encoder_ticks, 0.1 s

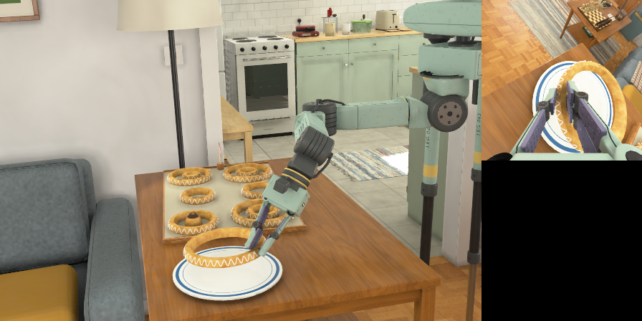R joints 28 90 -86 84 -123 69 24, 950 151 86, 65 5 -76, 47 -81 34, 17. Torso joints 618. Base. Camera 1523 1100 614, -47 -83 -29, -86 51 -5
2371,3071,1068,3005,644,2832,2326,17,618,0,0,2048

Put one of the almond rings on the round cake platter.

2360,3060,1056,3002,625,2815,2329,13,619,0,0,2048
